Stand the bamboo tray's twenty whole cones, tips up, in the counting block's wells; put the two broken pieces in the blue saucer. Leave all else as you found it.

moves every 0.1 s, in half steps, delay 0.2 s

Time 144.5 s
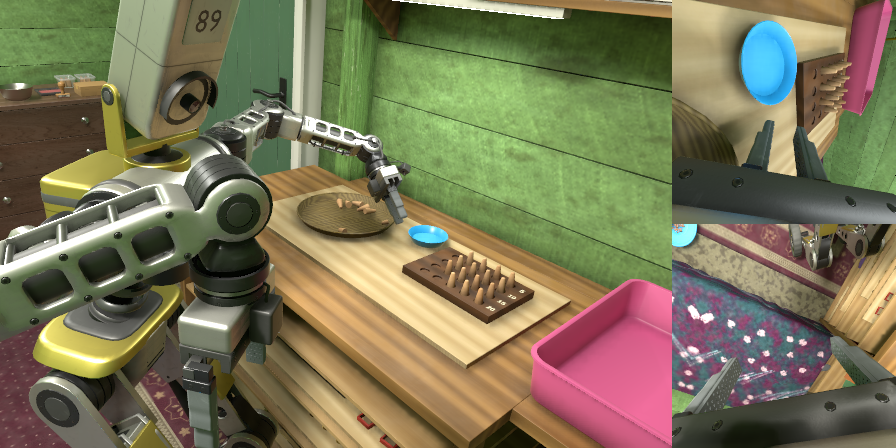C526 R480601349500600500523500597110e417569323 L549643555539566436528425440025e459589576

L466500569490436557500e479498503
L465500570490434555500
L465502570489432552500
L462502571491430550500
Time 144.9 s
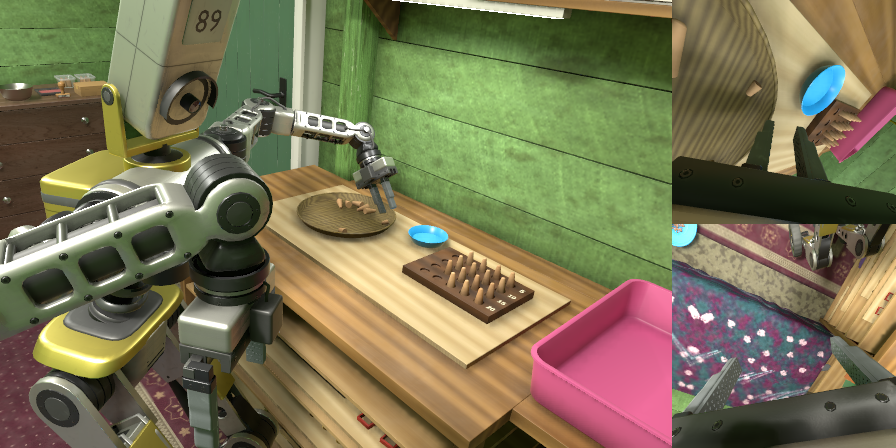C526 R480601349500600500523500597110e417569323 L542643570536578448578445471025e454589577

L461502572492428549500
L460502576493426544500
L460502579494424540500e493494502
L458504585494424537500e494500500
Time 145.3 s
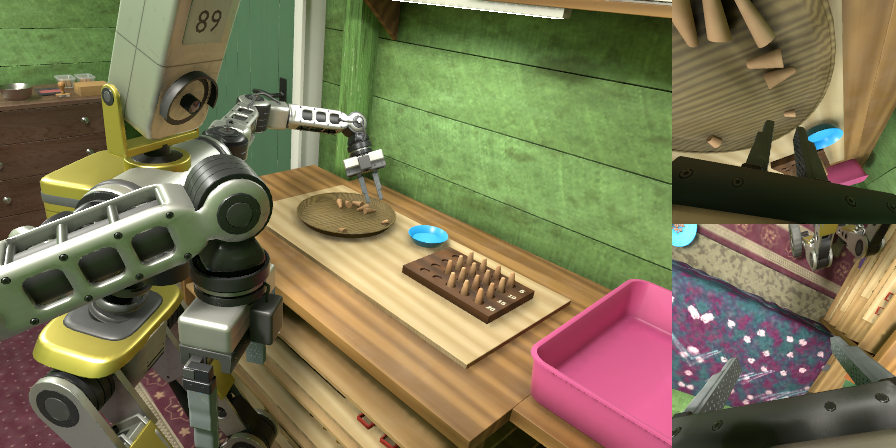C526 R480601349500600500523500597110e417569323 L534644585531587461595476521025e452586577

L456506587497426534500
L462512573499444526500
L474516554500466516500
L488520529499484507500
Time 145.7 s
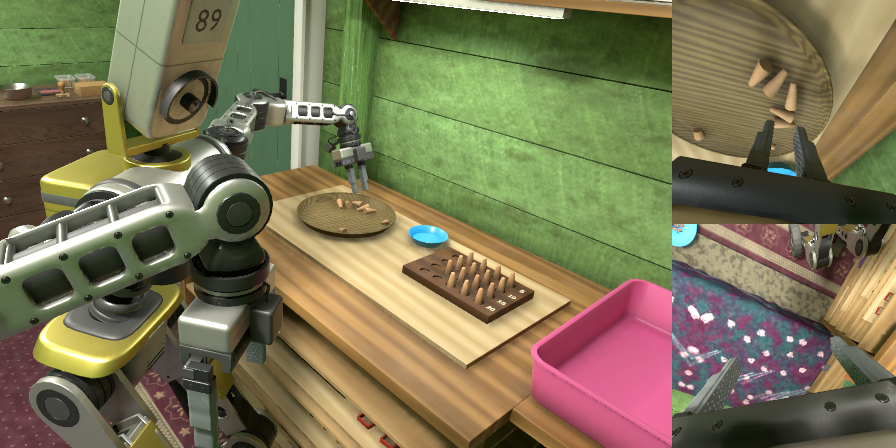C526 R480601349500600500523500597110e417569323 L525645603526593473575498566025e451585577

L498520509
L502514501
hold
L500500500
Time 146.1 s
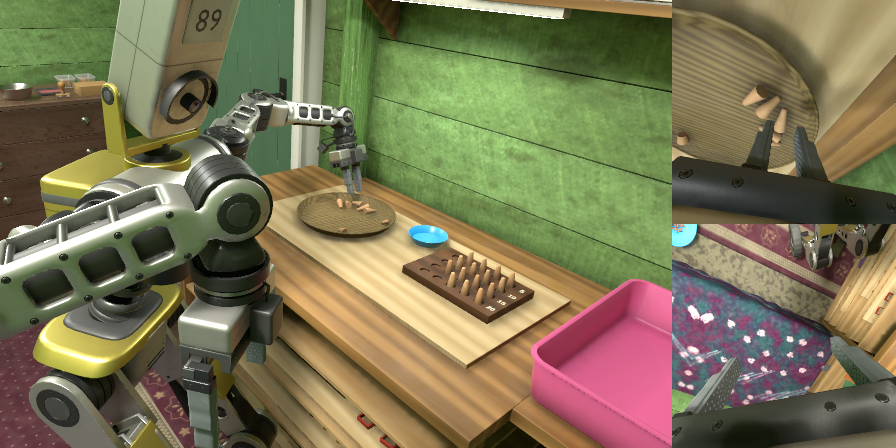C526 R480601349500600500523500597110e417569323 L524649606525593474570501571025e453586577

hold
L501502498
L510512498
L518522495500498500500
L515524495
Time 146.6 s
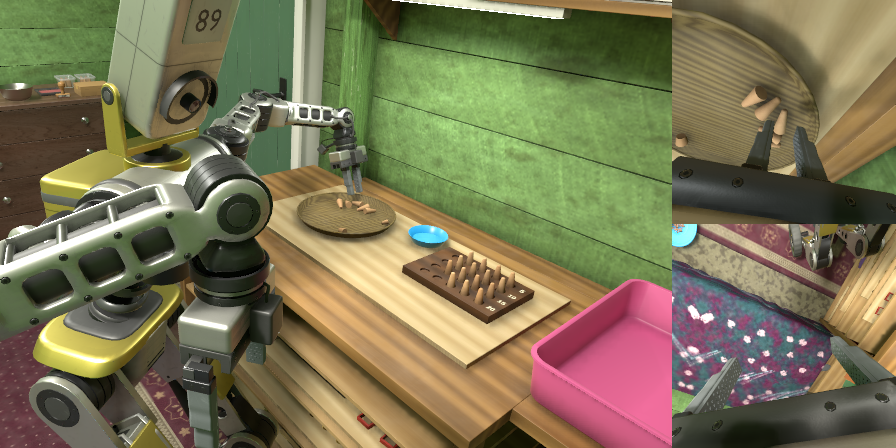C526 R480601349500600500523500597110e417569323 L524650606525593475570500571025e454586577

L508520494
L501514496
L498510496
L498508496
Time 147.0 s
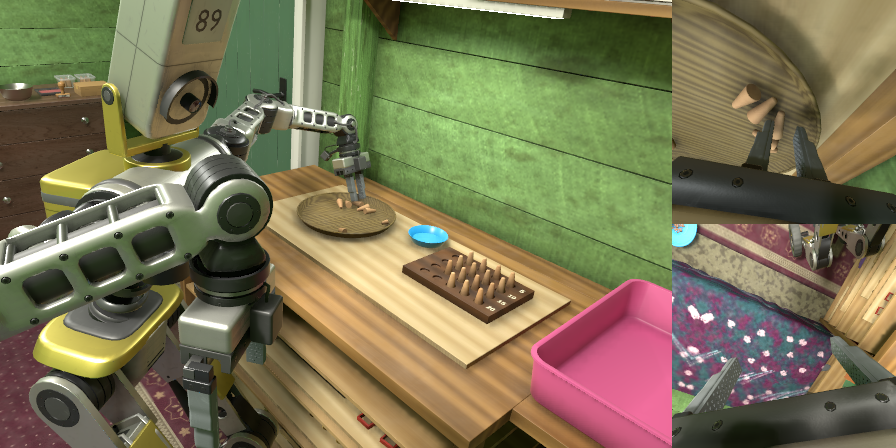C526 R480601349500600500523500597110e417569323 L526654605525593475570500572025e456586577

L497506497
L497506497
L497508497
L498506499
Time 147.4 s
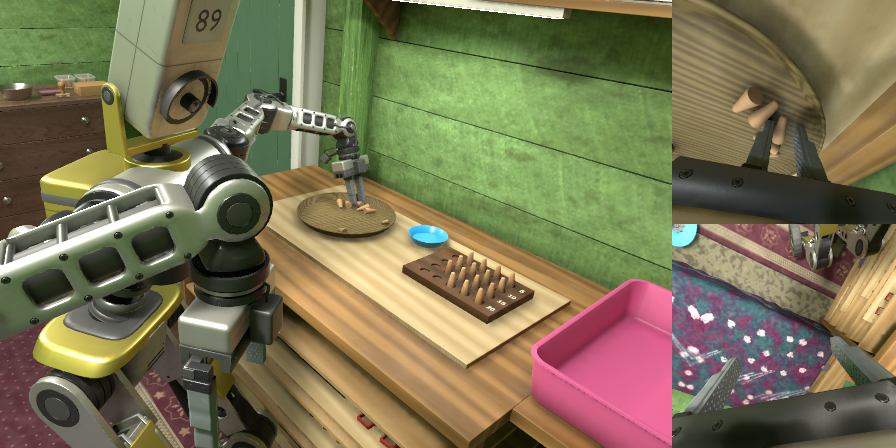C526 R480601349500600500523500597110e417569323 L526656604525593475570500572025e456586577

hold
L500500500
L500500500500500500486
hold
L500500500
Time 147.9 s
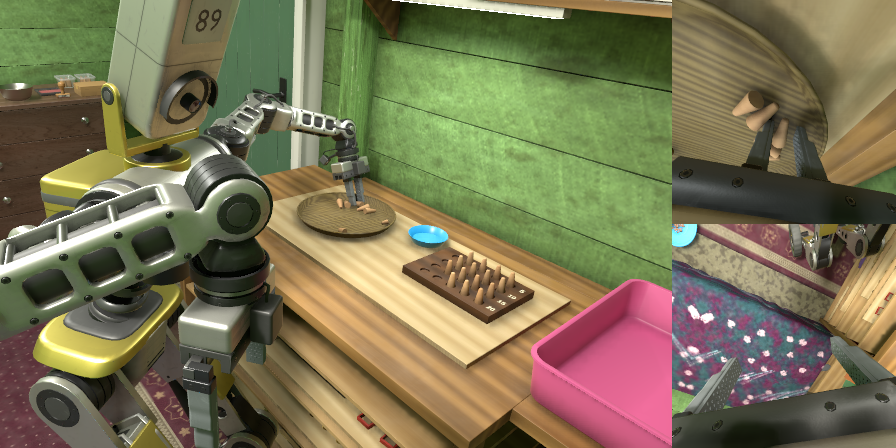C526 R480601349500600500523500597110e417569323 L526656604525593475570500572023e455586577

hold
hold
L500500500500500500495
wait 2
L500482500500500500506
L502464494500504497500
L510452474501522490500
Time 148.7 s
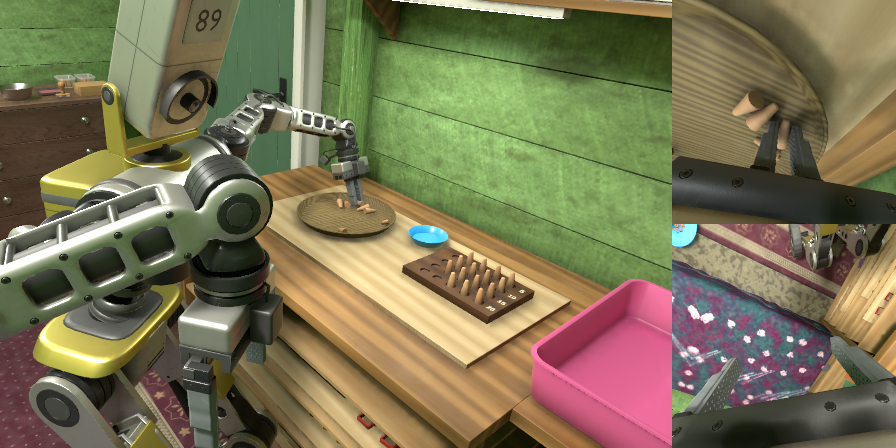C526 R480601349500600500523500597110e417569323 L526655604525593475570500572015e455586577

L519450450502544483500
L528460429504562474500
L535476414504572469500e489512501
L536488410503574463500e494514500
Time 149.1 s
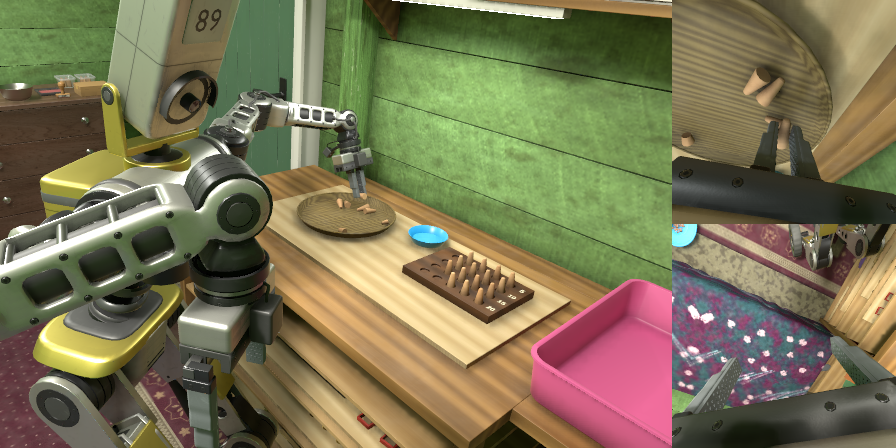C526 R480601349500600500523500597110e417569323 L529645595528591469587490549015e451585577

L537494412506574460500
L533496417507572456500
L531498418508572454500
L531498421508570451500
